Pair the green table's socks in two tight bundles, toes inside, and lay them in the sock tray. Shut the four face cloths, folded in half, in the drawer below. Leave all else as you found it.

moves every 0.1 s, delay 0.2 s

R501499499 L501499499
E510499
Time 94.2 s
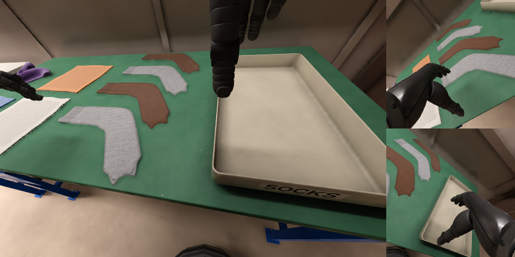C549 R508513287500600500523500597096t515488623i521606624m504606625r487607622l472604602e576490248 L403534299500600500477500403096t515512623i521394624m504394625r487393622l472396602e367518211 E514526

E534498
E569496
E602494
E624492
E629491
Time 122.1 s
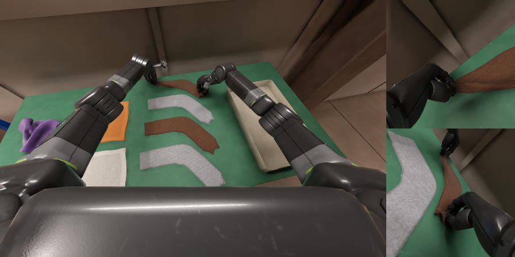C561 R515643390500600501429499571000t516545621i523557625m504557625r488552622l473554609e572591306 L441643413500600500516500401000t517457622i521444626m505446625r488451622l472449609e430579313 E500560

R500469499t504525487 L503469497t503472485m500509495l500501500
R500467498 L502467495
R499470498m500490496 L501470494i502522490
R499474496r500499500l500499500 L501474492m501509496
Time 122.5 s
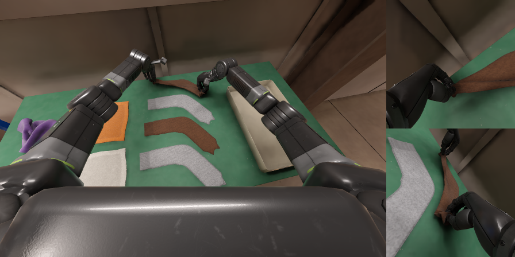C561 R515637389500600500430500571000t515546621i523557625m504557625r488552622l473554609e574588306 L442636412500600500516500401000t516458622i517444626m504446625r488452622l472449609e425577312 E500560

R499476493t504525486i496481492 L501477490499501500500
R501478487499500500500 L501479485
R501479481 L501479481t502471485
R502481475i502479491 L501480475
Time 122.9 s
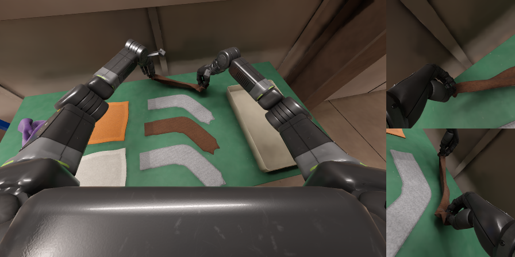C561 R515627388500600500430500571000t514546621i521557625m503557625r488551622l472553609e576585307 L442627410500600500516500401000t518458622i522444626m505447625r488452622l472450609e419576311 E500560

R501483470 L502482471500500500500r500501500
R503484466 L501484468i497522490m500510495l500501500e473499487
R503486464 L501486467
R503490468 L500490471
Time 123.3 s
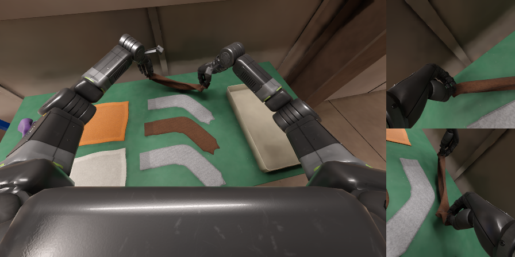C561 R515619380500600499430501572000t512546621i517558625m503556625r488551622l473553609e582586305 L442619402500600500515500401000t518457623i523444626m505447625r488452622l472450609e410576307 E500560

R501494476 L501494477i499523490
R501497486e507499497 L501497487
hold
Lt502470484
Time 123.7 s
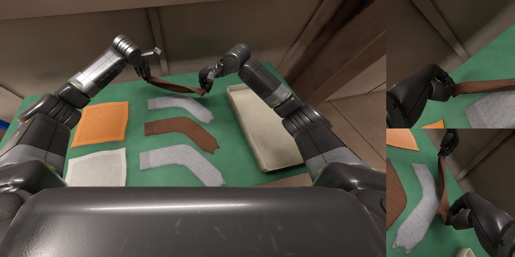C561 R516615368500600500430500572000t512546621i517558625m503557625r488551622l473553609e589588302 L442615391500600500515500401000t517457623i520444626m504447625r488453622l472451609e401576302 E500560

hold
R500499499
hold
hold
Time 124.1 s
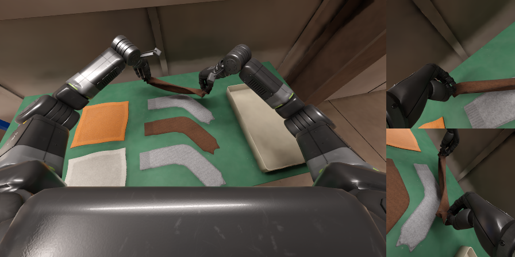C561 R516615367500600499430501571000t512546621i517558625m503557625r488551622l473553609e590587301 L442615390500600499515499401000t518457623i522444627m504447625r488453622l472451609e400576301 E500560

R500499499 Li497524489
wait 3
R501499494 L503499493
R502499488 L505499486
R505499481 L508499477
R506499477 L510498472
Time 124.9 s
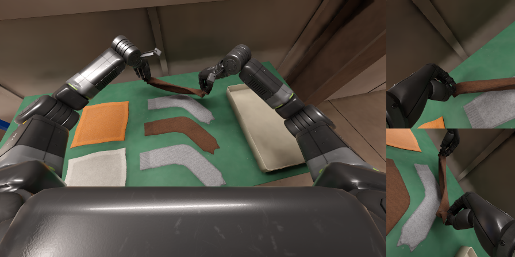C561 R516615366500600499430501571000t512546621i517558625m503557625r488551622l473553609e590587301 L443615389500600499515499401000t518457623i522444627m504448625r488453622l472451609e400576301 E500560

R506499474 L511498470
R505500474 L510499470
R505499475 L508500471
R505500476500499500500 L508500472500500500500
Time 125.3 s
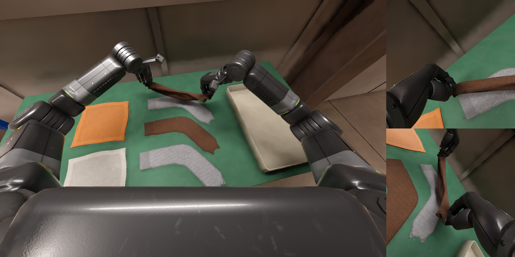C561 R518615358500600499430500571000t512546621i517558625m503557625r488551622l473553609e595589297 L446615379500600500515500401000t518457623i522444627m504448625r488453622l472451609e396578298 E500560

R504500476 L507500472e491501491
R504500476 L506500473e491500492
R504500476500500500500 L505500473e492500492
R505501477 L505501474
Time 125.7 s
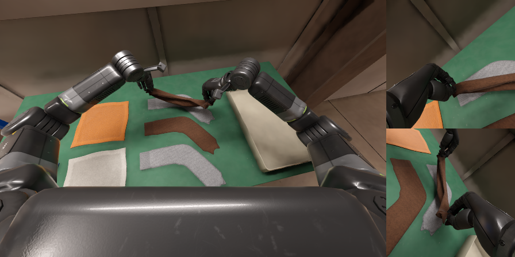C561 R519616349500600500430500571000t512546621i517558625m503557625r488551622l473553609e600590293 L449615368500600500515500401000t518457623i522444627m504448625r488453622l472451609e393579294 E500560

R504501477 L505500475500500500500
R504502477 L504502476
R502505477 L502505476
R500509478 L500509477
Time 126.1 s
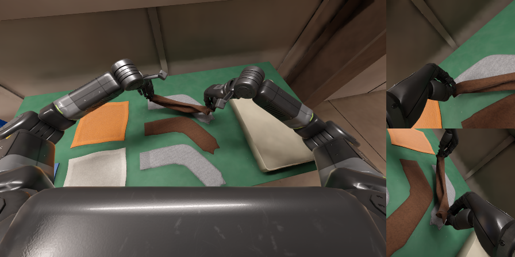C561 R521616340500600500430500571000t512546621i517558626m503557625r488551622l473553609e604591289 L451616359500600500515500401000t518457623i522444627m504448625r488453622l472451609e390580291 E500560

R496514478 L496514477
R494517477 L494517477
R493516476 L493515476
R493512474 L494512475
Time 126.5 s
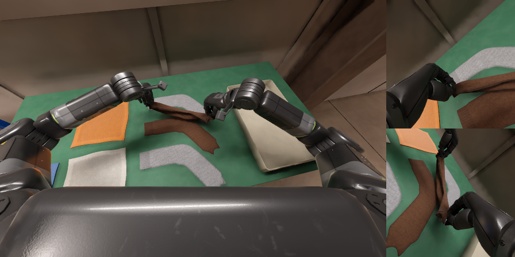C561 R520620332500600500430500571000t512546621i517558626m503557625r488551622l473553609e606593285 L450620351500600500515500401000t518457623i522444627m504448625r488453622l472451609e387582287 E500560

R494510474 L494511475
R495511475 L494512475
R495515477 L495514477e490499485
R495518479 L495517479e491499486
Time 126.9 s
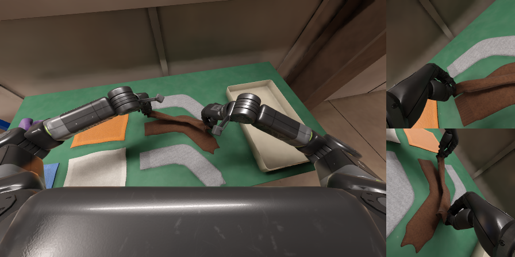C561 R517625323500600500430500571000t512546621i517558626m503557625r488551622l473553609e606597281 L448625342500600500515500401000t518457623i522444627m504448625r488453622l472451609e382583280 E500560

R496522482 L497521483
R497522486 L497522486
R498520491 L498520490
R499515494 L499516494
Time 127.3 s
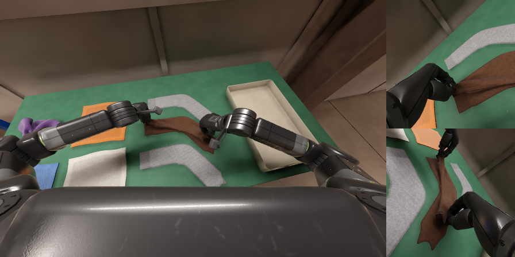C561 R516632316500600500430500571000t512546621i517558625m503557625r488551622l473553609e606601276 L446632334500600500515500401000t518457623i522444627m504448625r488453622l472451609e379583274 E500560

R500508497501500500500 L500509497
R500503499
L500499500
hold
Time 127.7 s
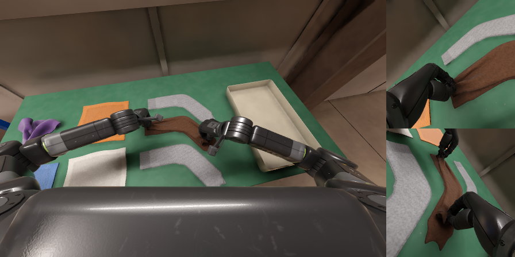C561 R515638313500600500430500571000t512546621i517558625m503557625r488551622l473553609e606604272 L445638332500600500515500401000t518457623i522444627m504448625r488453622l472451609e379585272 E500560

hold
hold
R501500500
R501500501 L500500502
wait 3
R501502500 L501501500
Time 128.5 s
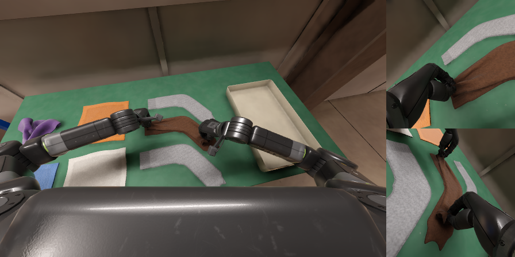C561 R515638314500600500430500571000t512546621i517558625m503557625r488551622l473553609e606604272 L445638332500600500515500401000t518457623i522444627m504448625r488453622l472451609e379585272 E500560

R501505500 L500504500
R501507499 L500506499
R500506499 L500506499
R501505499499500500500 L500506499
R501505499 L500505499
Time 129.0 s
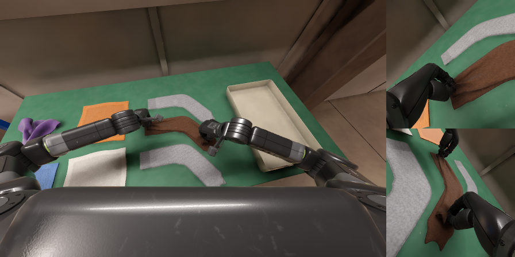C561 R515640314500600500430500571000t512546621i517558625m503557625r488551622l473553609e606604272 L445639333500600500515500401000t518457623i522444627m504448625r488453622l472451609e379585271 E500560

L500503499
hold
R500500500
hold
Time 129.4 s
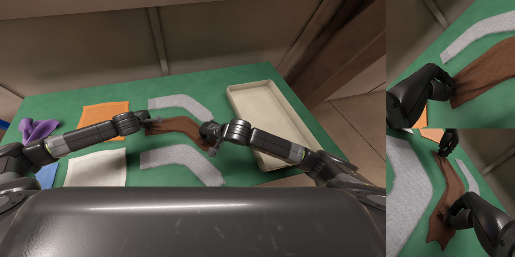C561 R515642313500600500429501571000t512546621i517558625m503557625r488551622l473553609e606604271 L445641332500600500515500401000t518457623i522444627m504448625r488453622l472451609e379586271 E500560

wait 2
R501500499e503496501 Lt502471485i498523490
R502500498t505517492i503484494m502493497r500501500l500502500e504496500 Lt501478490i498518493m500506497r500498500l500498500
R503500498t504499500i503495498m501501499r500508500l500506500 Lt499497498i500504497m500497499r500490500l499490500
R503500498t502491503i502500500m501501500 Lt498504501i501501498m500497500r500491500l500491500
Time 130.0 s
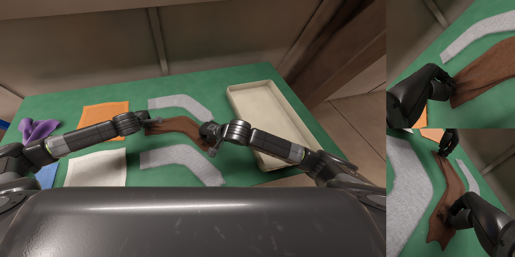C561 R515642313500600500430500571000t512546621i518558626m503557625r488551622l473553609e606604271 L445642332500600500515500401000t517457623i521444627m504448625r488453622l472451609e379586271 E500560

R503499498t501483503i500507500m500507500r500510500l500511500 Lt498511501i501494499m501492500r500487501l500490500
R503499498t501487502i500503500m500503500r500503500l500505500 Lt498509501i500498499m500496500r500496500l501496500
R503500497t500489501i500508500m500506500r500506500l500508500 Lt499511501i500493500m500492500r500493499l500493500
R503500497t500498500i500502500m500501500r500502500l500502500 Lt500504500i500498500m500497500r500498499l500496500
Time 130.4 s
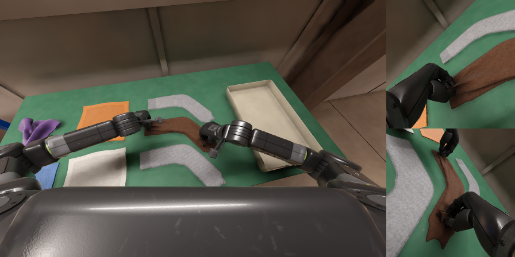C561 R516642312500600500430500571012t515534624i521561626m504561625r488561622l472562609e608603271 L445642332500600500515500401008t516464624i521441625m504441625r488440622l472440609e379586271 E500560

R503500498t500495500i500506500m500506500r500507500l500507500 Lt500506500i500493500m500493500r500492500l500492500
R503499498t500499500i500502500m500502500r500503500l500502500 Lt500502500i500497500m500498500r500497500l500496500
R503499498t500494500i500506500m500507500r500507500l500507500 Lt500507500i500492500m500493500r500493500l500492500
R502499497t500498500i500502500m500502500r500502500l500502500 Lt500503500i500497500m500498500r500498500l500497500
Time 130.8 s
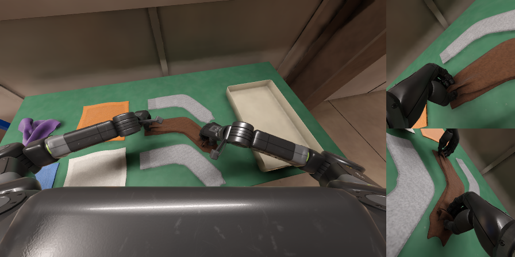C561 R517642312500600500430500571024t515527624i521566625m504566625r488566622l472569609e609603270 L445642332500600500515500401022t515472624i521435625m504434625r488434622l472433609e379586271 E500560

R502500498t500493500i500506500m500507500r500506500l500506500 Lt500507500i500493500m500493500r500493500l501493500
R503500498t500498500i500502500m500502500r500502500l500501500 Lt500503500i500498500m500497500r500497500l501498500
R503500498t500493500i500506500m500507500r500507500l500506500 Lt500507500i500493500m500493500r500493500l500493500
R503499497t500498500i500502500m500502500r500502500l500502500 Lt500503500i500498500m500498500r500498500l500498500
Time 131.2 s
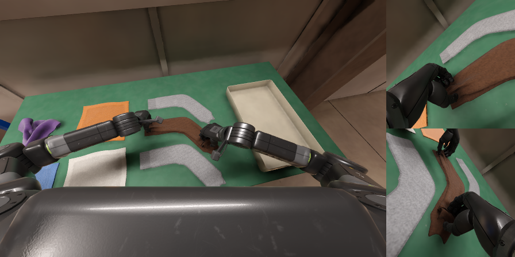C561 R518642311500600500430500571034t515522624i521571625m504571625r488572622l472574609e609603269 L445642332500600500515500401034t515478624i521428625m504429625r487428622l472426610e379586271 E500560

Rt500493500i500506500m500506500r500506499l500507500 Lt500507500i500493500m500493500r500493500l500493500
R502499498t500493500i500507500m500507500r500507499l500508500 Lt500507500i500493500m500493500r500493500l500493500
R502500499l500506500
Rr500503500
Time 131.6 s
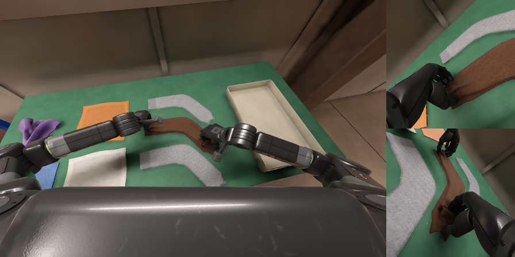C561 R519642310500600500430500571045t515517625i521577625m504577625r487577622l472580610e611602268 L445642332500600500515500401046t515484624i521422625m504422625r487422622l472419610e379586271 E500560

hold
Ri500501500
hold
L500495500
L500488501
L499477501
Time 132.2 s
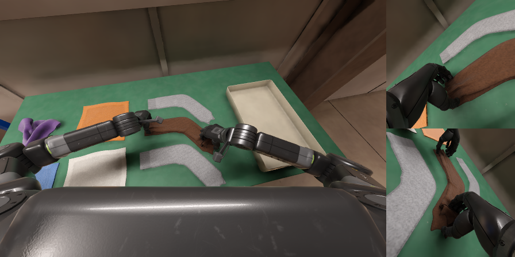C561 R519642309500600500430500571054t515512624i521581625m504581625r487582621l472584609e611602267 L445642332500600500515500401055t515488624i521418625m504418625r487418622l472415610e379586271 E500560

L499469500500501499500
L496465499500503499500
L491466498500507500500
L484469497500509500500
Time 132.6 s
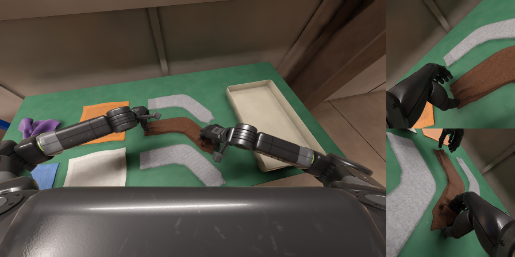C561 R519642309500600500430500571054t515512624i521581625m504581625r487582621l472584609e611602267 L445633332500600500515500401055t515488624i521418625m504418625r487418622l472415610e378583271 E500560

L477470495500511500500
L470473493500511500500
L464475492500511500500
L463480492500510500500
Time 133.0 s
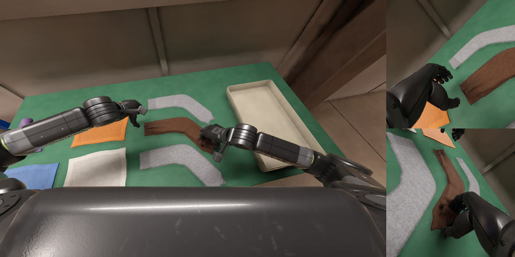C561 R519642309500600500430500571054t515512624i521581625m504581625r487582621l472584609e611602267 L438621331500600500503500400055t515488624i521418625m504418625r487418622l472415610e371574266 E500560

L468485493500508500500
L478490495500505500500
L489495498
hold
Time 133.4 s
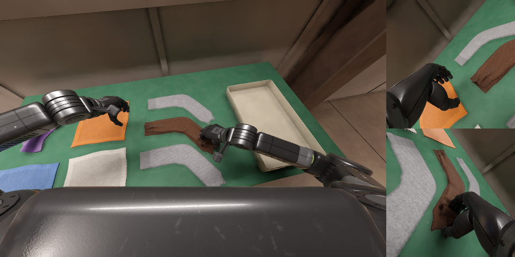C561 R520642310500600500430500571054t515512624i521581625m504581625r487582621l472584609e611602268 L425614328500600501490501400055t515488624i521418625m504418625r487418622l472415610e364558252 E500560

L501500501
hold
hold
hold
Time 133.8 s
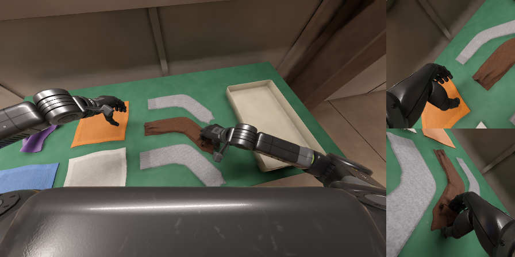C561 R520642310500600500430500571054t515512624i521581625m504582625r487582621l472584609e611602268 L423614328500600500489500401055t515488624i521418625m504418625r487418622l472415610e363555249 E500560

L501500500
L502501500
hold
hold
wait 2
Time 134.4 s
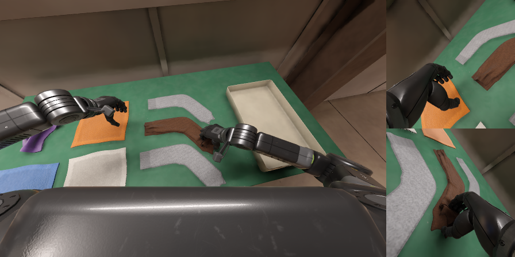C561 R520642310500600500430500571054t515512624i521581625m504582625r487582621l472584609e611602268 L423614328500600500489500401055t515488624i521418625m504418625r487418622l472415610e363555250 E500560

R500501501
R498502502
R498503503
R498502503
R499502502
hold
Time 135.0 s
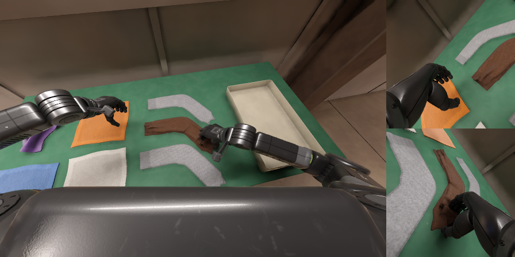C561 R519642310500600500430500571054t515512624i521581625m504581625r487582621l472584609e610602268 L423614328500600500490500401055t515488624i521418625m504418625r487418622l472415610e363556250 E500560

Rm500502501
hold
R501503500i500502500
hold
Ri501502500
Rm501503501
hold
